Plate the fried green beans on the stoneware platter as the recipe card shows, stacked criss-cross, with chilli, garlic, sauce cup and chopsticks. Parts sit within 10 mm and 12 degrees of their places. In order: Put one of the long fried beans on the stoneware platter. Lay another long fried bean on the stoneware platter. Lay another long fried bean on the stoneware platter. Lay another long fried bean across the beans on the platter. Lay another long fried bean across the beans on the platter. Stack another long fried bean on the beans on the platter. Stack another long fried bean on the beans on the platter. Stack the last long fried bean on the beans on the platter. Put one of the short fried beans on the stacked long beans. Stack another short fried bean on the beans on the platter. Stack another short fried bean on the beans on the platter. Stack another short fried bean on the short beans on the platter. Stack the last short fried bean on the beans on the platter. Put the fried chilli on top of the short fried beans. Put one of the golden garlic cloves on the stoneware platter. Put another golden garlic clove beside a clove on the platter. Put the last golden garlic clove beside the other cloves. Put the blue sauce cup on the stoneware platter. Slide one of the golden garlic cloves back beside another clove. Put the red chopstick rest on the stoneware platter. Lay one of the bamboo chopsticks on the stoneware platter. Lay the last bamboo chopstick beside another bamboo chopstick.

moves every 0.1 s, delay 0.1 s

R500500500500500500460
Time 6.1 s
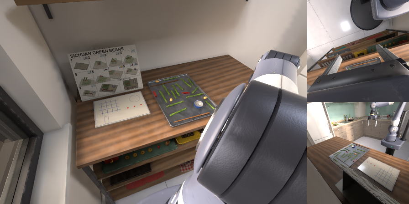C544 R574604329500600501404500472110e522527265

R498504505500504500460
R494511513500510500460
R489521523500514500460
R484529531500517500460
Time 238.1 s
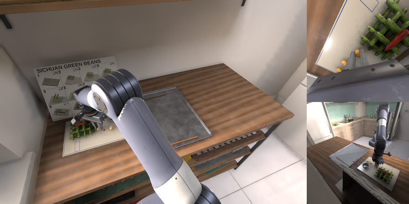C544 R429660370500600500405500530016e479557319

R517502497500491500500
R511505498500494500500
R505505499
R501503499
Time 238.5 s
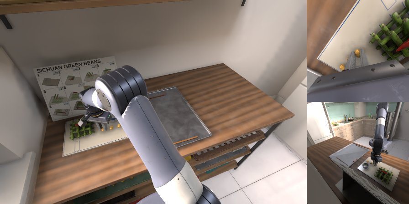C544 R435661369500600500402500520016e482554319

R501502499
R501501499
hold
hold
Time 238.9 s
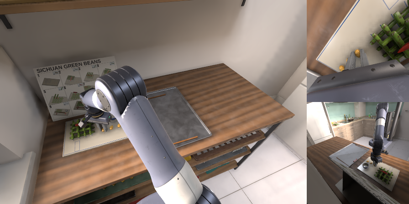C544 R435663369500600500402500520016e482555319

R501500500500500500510
R501499500500500500507
hold
hold
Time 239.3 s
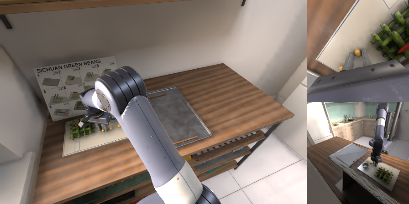C544 R435663369500600500402500520023e482555319

hold
hold
R501488499
R503477500501501501538
R508474505501506501500
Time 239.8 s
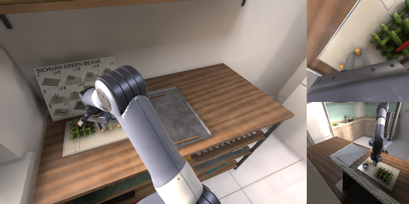C544 R435659369500600500402500520023e482554318

R516478511500512500500
R523484517500516500500
R528490520500518500500
R531493523500519500500
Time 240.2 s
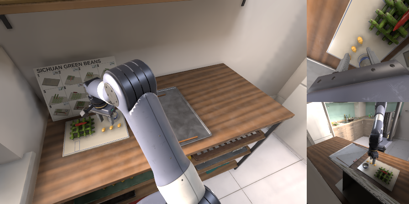C544 R442651374499600501408499539058e488550318

R532496523500519500500
R531498522500519500500
R530499522500519500500
R531499522500519500500
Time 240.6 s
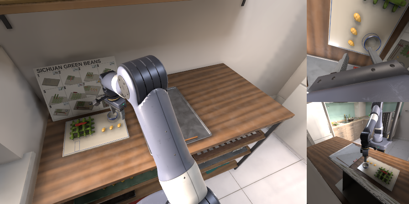C544 R456650384499600500423499564061e494549322

R531500522500519500500
R531500522500518500500
R531501523500519500500
R529503521501519500500
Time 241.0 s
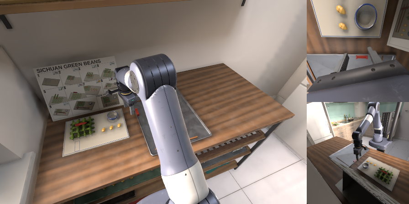C544 R469650394499600500444500583061e500551327

R526505519501518499500
R519506514500515499500
R513507509500512500500
R507504504500507500500
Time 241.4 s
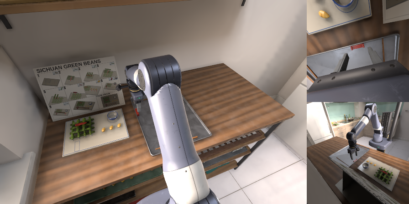C544 R479653401500600500467500594061e504553332

hold
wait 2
R501499499
R501501499
R499509497
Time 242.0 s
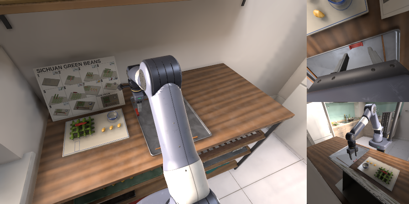C544 R480653402500600500471500596061e505554333

R497516495501499500500
R497512496
R500505498
R501508499
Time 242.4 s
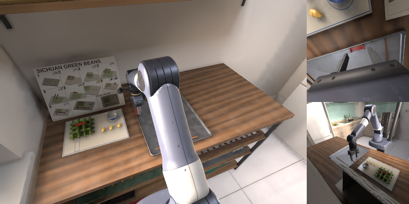C544 R479658401500600501470499595061e504556334

R501514499
R501513500
R501508500
hold
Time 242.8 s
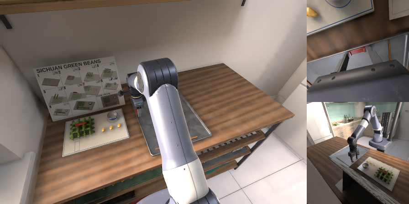C544 R479663401500600501470499595061e503558335

hold
R500499499500500500494
hold
R501499499500500500494
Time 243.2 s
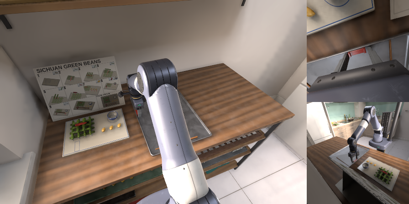C544 R479664401500600501470499595056e503558336

hold
R501499499500500500494
hold
hold
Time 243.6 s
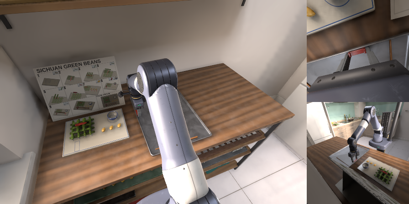C544 R479664401500600500470500595050e503558336

hold
R501487500
R500475499
R493468493
R484467485
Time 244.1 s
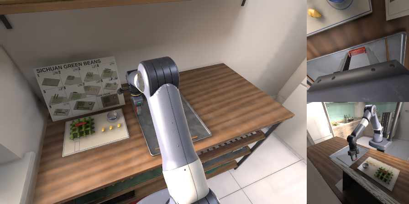C544 R478658401500600501470499595050e504556334

R473473477
R464480470
R460490466
R459496464
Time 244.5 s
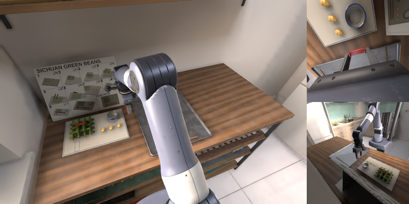C544 R465647390500600501470499595050e500550325

R458499464
R459499465500499501500
R459498466
R458499465
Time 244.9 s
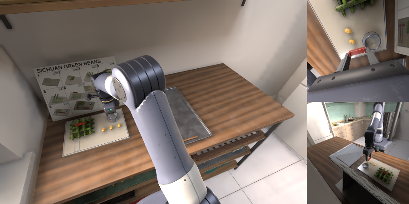C544 R446647375500600501469499595050e492547318

R459500466
R459500465
R459500465
R459502465
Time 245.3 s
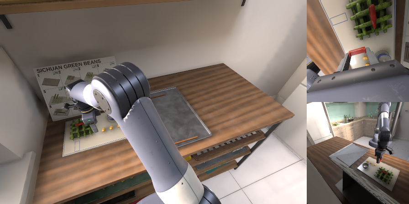C544 R427647360500600501469499595050e484548312

R463507468
R468511473
R477515481
R487516488
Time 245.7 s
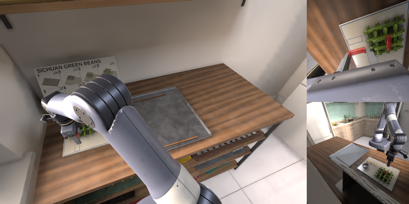C544 R411651348500600500469500595050e475552307

R495511494
hold
hold
hold
hold
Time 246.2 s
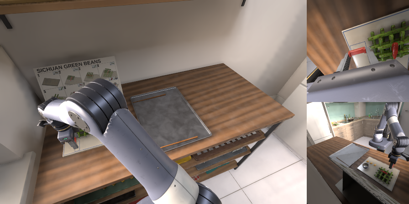C544 R409655346499600500469500595050e471555307

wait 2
R501507500500499499500
R500515500
R500515500
R501510499
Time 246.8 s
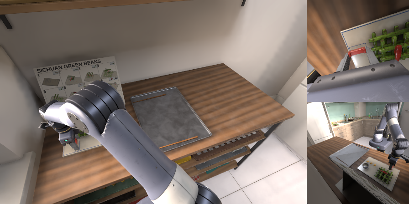C544 R408659346501600500468500595050e470557307

R501507499
R501505500
R501502500
hold
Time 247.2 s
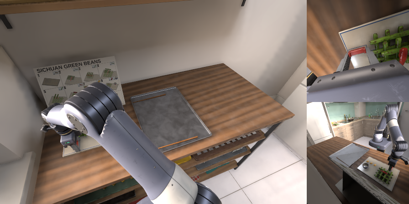C544 R408662346500600500468500595050e468559308

hold
R501500499500500500510
R501500499500500500506
hold
hold
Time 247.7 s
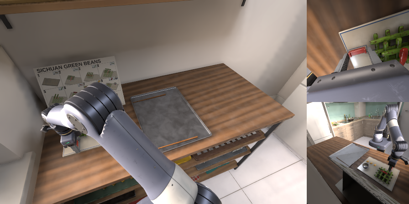C544 R408663346500600500468500595058e468559308

hold
hold
R501487500
R503475502500500500464
R510470509
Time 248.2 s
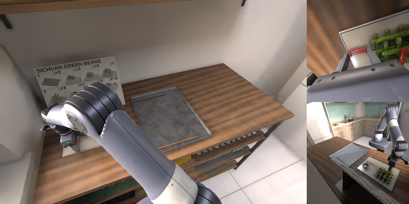C544 R408661346501600500468500595056e469558308

R519473518
R528479529
R535487536
R539493540
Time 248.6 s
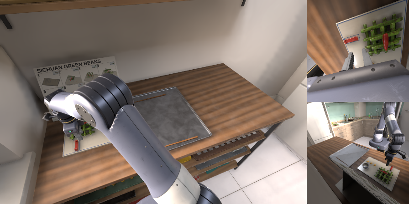C544 R416650354500600500468500595023e476552309

R538497539
R539499540500500500500
R538500539
R539500539
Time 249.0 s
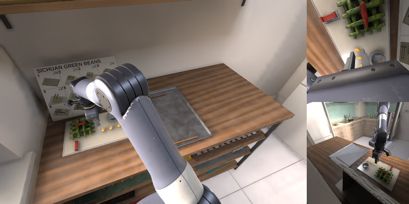C544 R433648371500600500468500595020e484551316

R540499540500500500500
R539499540
R538499539
R538500538
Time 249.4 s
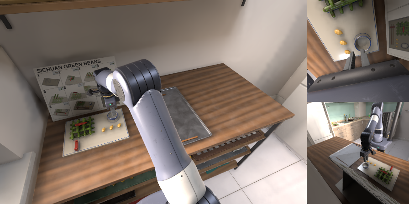C544 R450648388500600500468500595020e491553325

R538500539
R540500540
R539499539500499500500
R538500539
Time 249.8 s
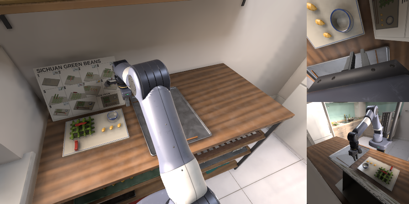C544 R466648405500600500468500595020e499559334

R538501539
R537504537
R532507532
R523511524
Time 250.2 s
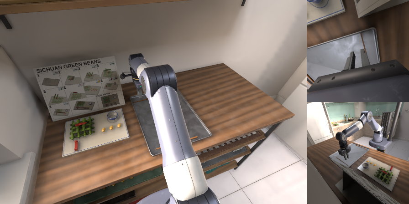C544 R483649422500600499467501594020e506568345

R515512515
R508508507
hold
hold
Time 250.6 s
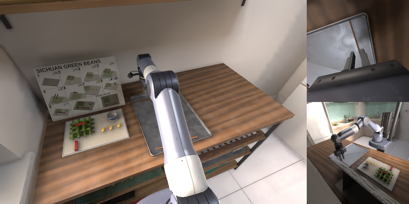C544 R490654430500600499467501594020e509576350

hold
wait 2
R500499499
R499499499
hold
